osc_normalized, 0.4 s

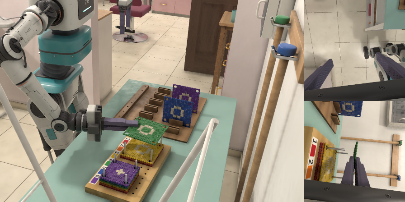R 473 -459 120, 98 19 -2, 3 -5 100, 5. L 241 350 222, 0 0 -100, 0 -100 0, 128. Base. Camera 668 -1453 775, -12 87 -48, 98 17 6

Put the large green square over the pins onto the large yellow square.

[-0.034, -0.055, -0.080, -0.063, -0.040, 0.058, 1.00, 0.000, 0.000, 0.000, 0.000, 0.000, 0.000, -1.00, 0.000, 0.000, 0.000]
